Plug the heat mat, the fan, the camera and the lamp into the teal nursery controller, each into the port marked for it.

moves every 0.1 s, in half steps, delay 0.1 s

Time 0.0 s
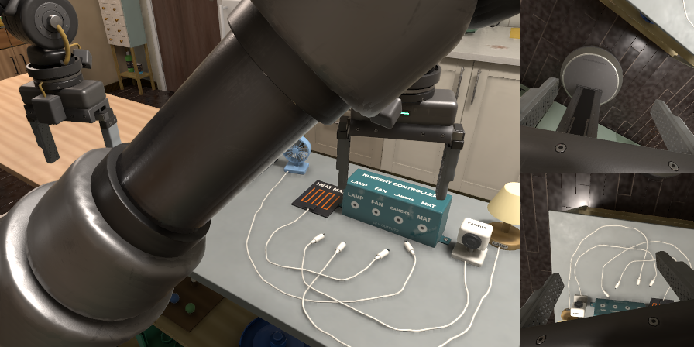C531 R539573364500600500404500528110e523493303 L427575394500600500596500472110e364488395

hold
B502500504
B508500514
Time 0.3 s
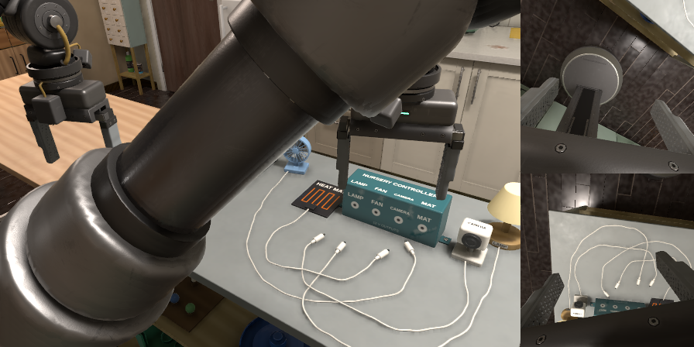C531 R539573364500600500404500528110e523493303 L427575394500600500596500472110e364488395

B516500529
R499502508 L497502508 B525501544
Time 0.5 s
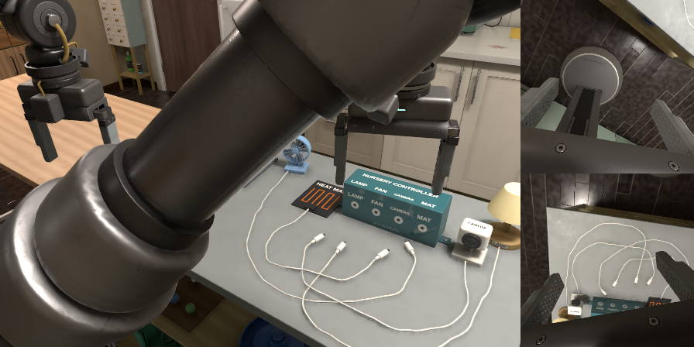C531 R538573368500600501403500526110e524493306 L426575396500600500597500474110e363488396

R497502514 B532502557
B537502566
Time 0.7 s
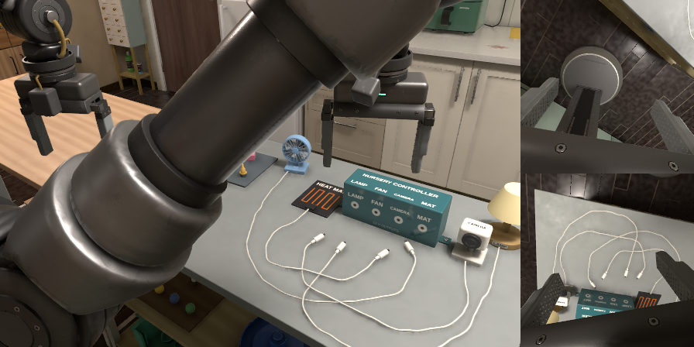C531 R535573384500600501402500519110e525493318 L421575404500600500598500481110e359488399

B540503572
B543503576
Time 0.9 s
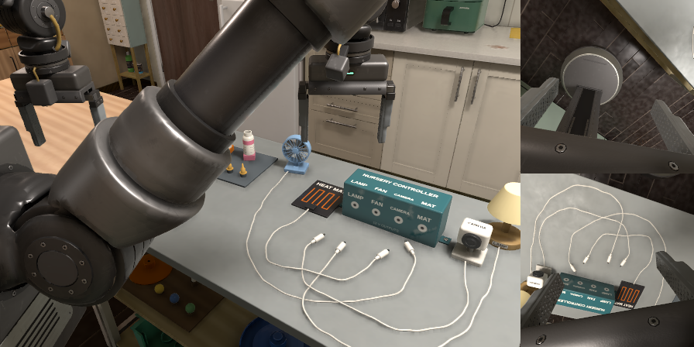C531 R528574407500600500400500510110e525493339 L413576416500600500600500490110e352488403

L497498497 B544503578
B542503573
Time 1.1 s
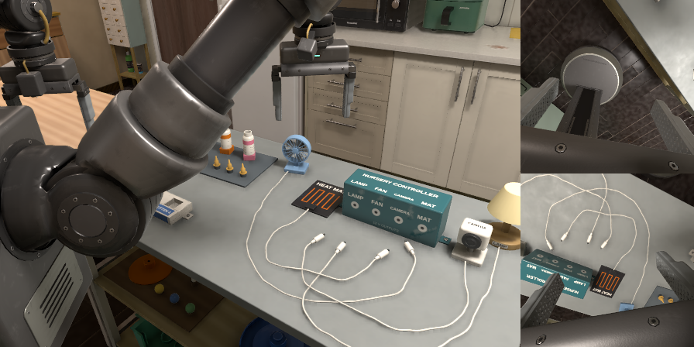C531 R518573431500600500400500498110e522493363 L403575426500600500600500502110e344488407

R497500501 B539503570
B534502562
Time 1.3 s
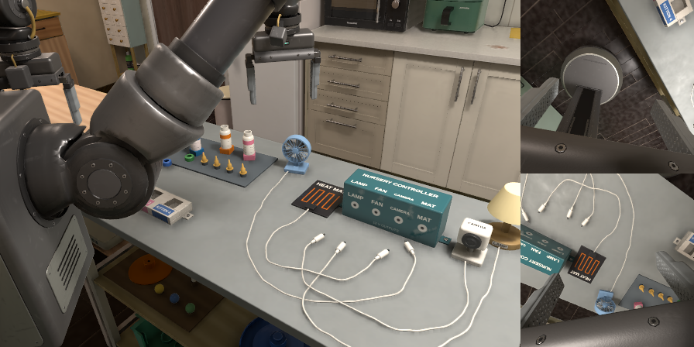C531 R506574453500600500401500487110e517493385 L391576436500600500599500513110e335488411

B529502551
B522501538
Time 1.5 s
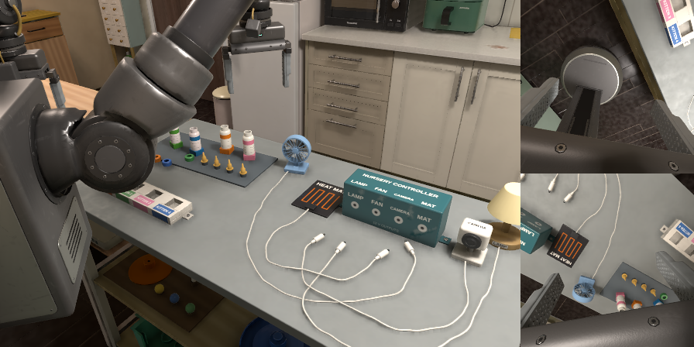C531 R494574470500600500402500479110e511493405 L381576443500600499598500521110e327488412

R505496493 L505496493 B514501524
R506498494 L506498496
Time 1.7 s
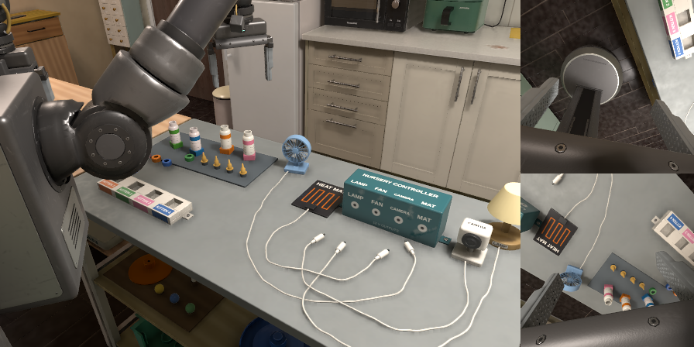C531 R486573479500600500403500474110e506493417 L375576446500600500597500526110e322488413

hold
hold
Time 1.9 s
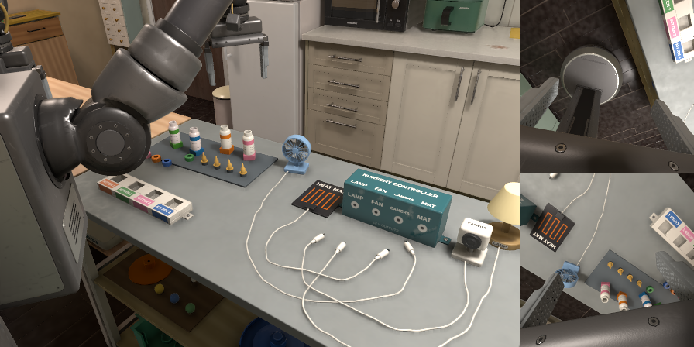C531 R486573480500600500404500473110e505492420 L375576447500600500596500527110e321488414

hold
R497500501
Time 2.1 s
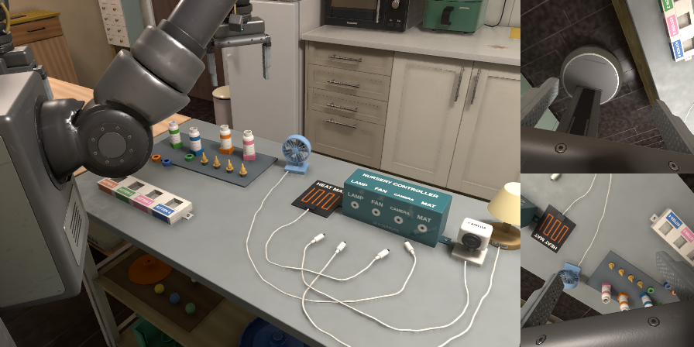C531 R487573479500600500404500473110e505493419 L376575446500600500596500527110e321488414

hold
hold
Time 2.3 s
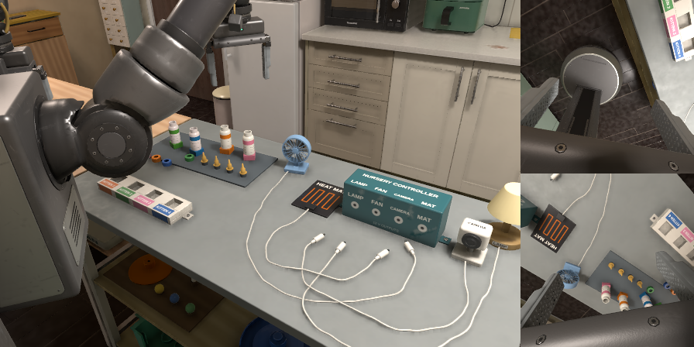C531 R486573479500600500404500473110e505493419 L375575446500600500596500527110e321488414

hold
R504500495500498500460
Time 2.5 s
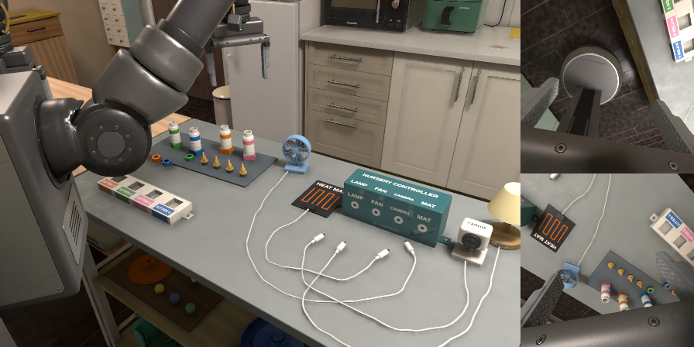C531 R486573480500600500404500473110e505493419 L375576446500600500596500527110e321488414

R514508490501484498460
R528518482500468494460
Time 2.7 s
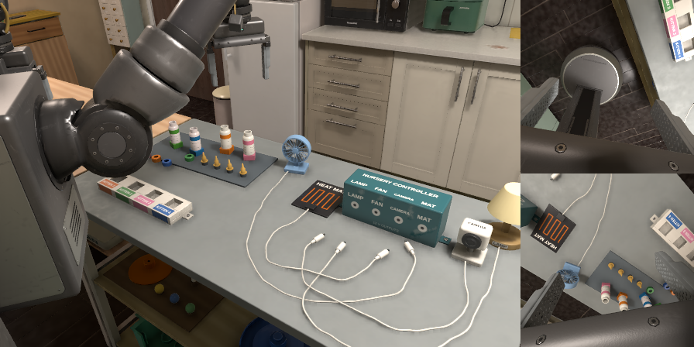C531 R487573479500600500404500472101e505493419 L375575446500600500596500527110e321488414

R549532471501454492460
R567540460501444490460
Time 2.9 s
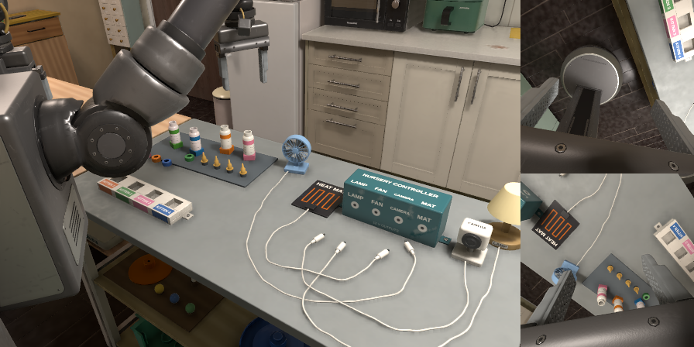C531 R490576477503600500409503459072e507493418 L375575446500600500596500527110e321488414

R581548452502438488460
R584552449502436488500
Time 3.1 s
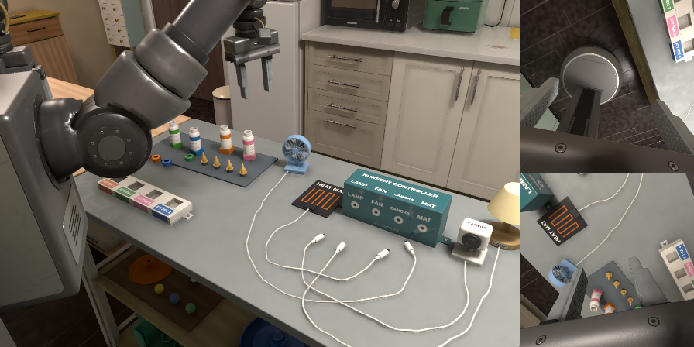C531 R497580473506600502419506441043e511495414 L375575446500600500596500527110e321488414

R585554447500436487500
R585554447500434487500
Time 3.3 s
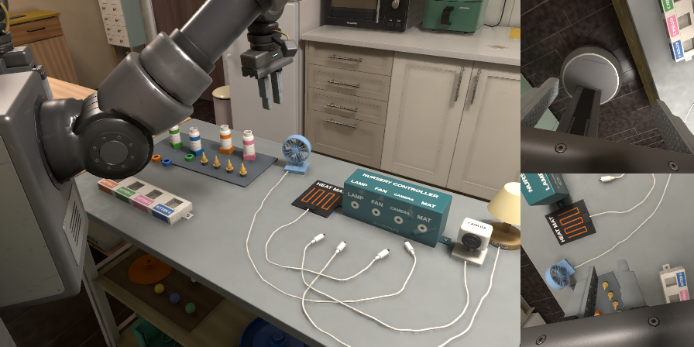C531 R506586467509600504435509424025e516499409 L375575446500600500596500527110e321488414

R584552449502436488500
R586554448502436488500e536536428
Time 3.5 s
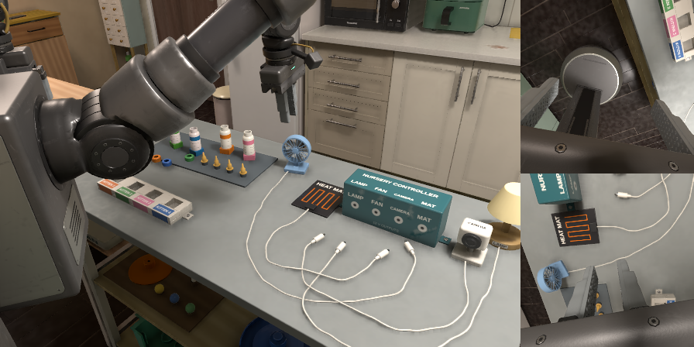C531 R515592462512599507455512412025e521504402 L375575446500600500596500527110e321488414

R586554448500436487500
R586552448500436487500
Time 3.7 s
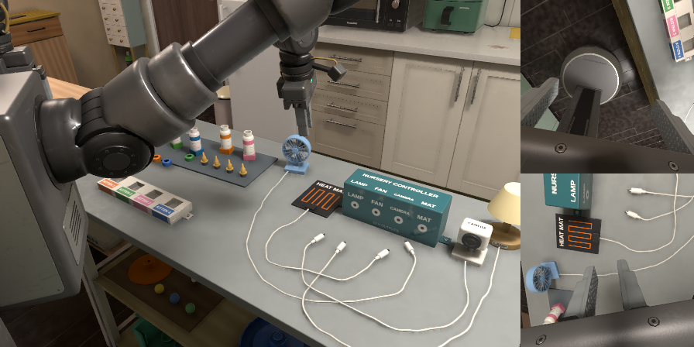C531 R524597457513599511476514404025e526508395 L375575446500600500596500527110e321488414

R584554449502436488500
R583554451503436486500
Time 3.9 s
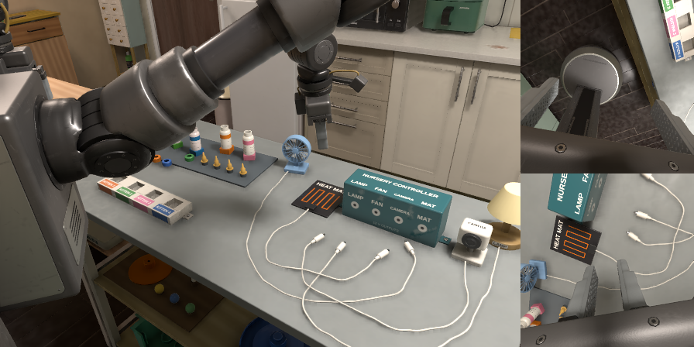C531 R532603452514598514499514401025e528511387 L375575446500600500596500527110e321488414

R583558453503434486500
R582562455500436487500
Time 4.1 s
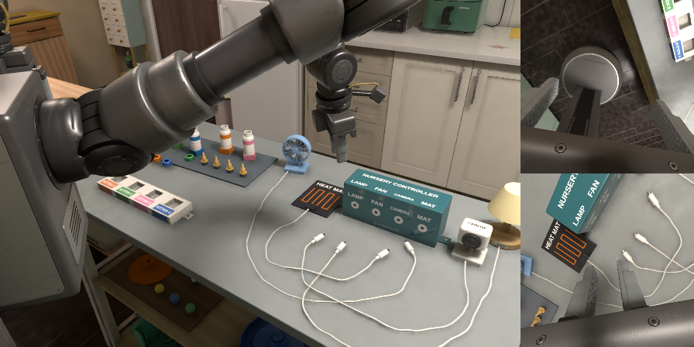C531 R541609447515597519522515404025e530514380 L375575446500600500596500527110e321488414

R579566456500436487500
R577568457500434487500
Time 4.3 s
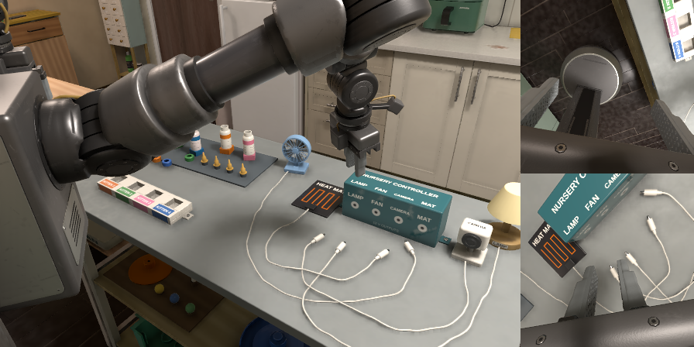C531 R549615443514596522543514411025e531516375 L375575446500600500596500527110e321488414

R575572461502434488500
R574576465502436488500
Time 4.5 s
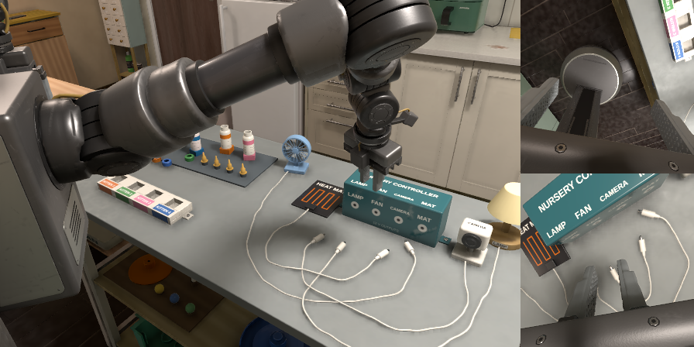C531 R557623438513596526564512424025e532520372 L375575446500600500596500527110e321488414

R571578468502436488500
R568578469502436488500
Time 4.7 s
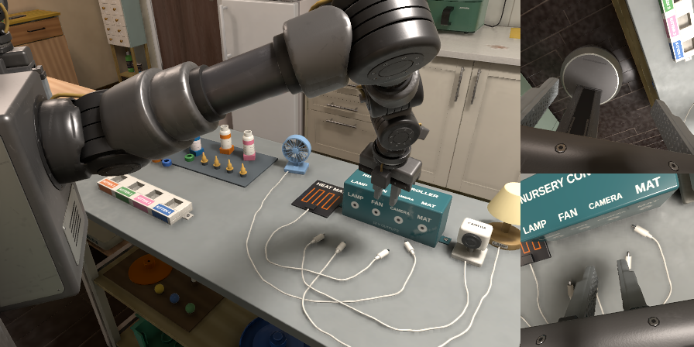C531 R565631435510595529579510440025e533524371 L375575446500600500596500527110e321488414

R561576473502436488500
R555570477500436487500
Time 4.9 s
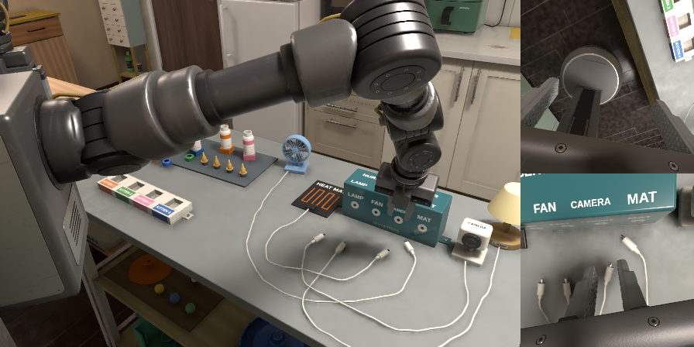C531 R572639432507595532591507459025e535529373 L375575446500600500596500527110e321488414

R540554482502446488500
R527536489501458490500
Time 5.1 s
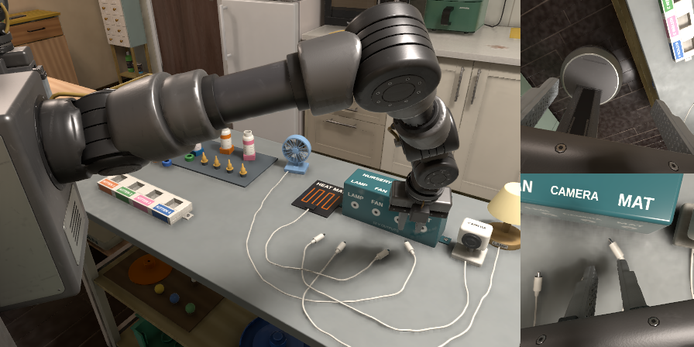C531 R577646430503594533598503481025e537534376 L375575446500600500596500527110e321488414

R513516492500476494500
R503504497
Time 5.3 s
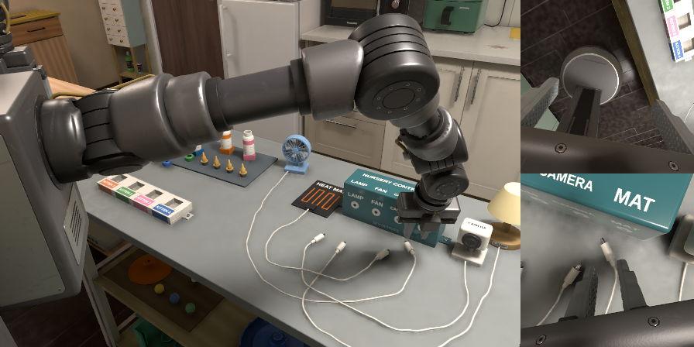C531 R579649429502594534600500494025e538538378 L375575446500600500596500527110e321488414

hold
hold
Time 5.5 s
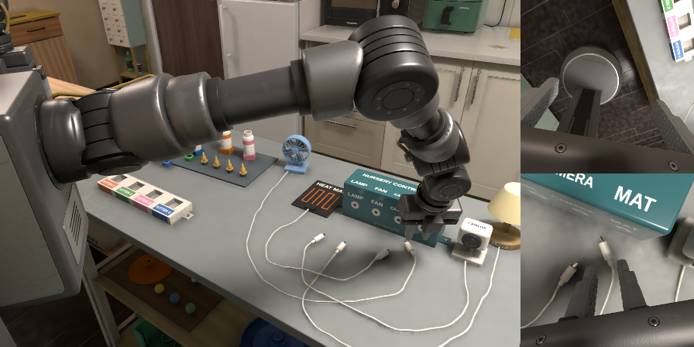C531 R580649428502594534600500496025e539538379 L375575446500600500596500527110e321488414

R500516506
R500536513
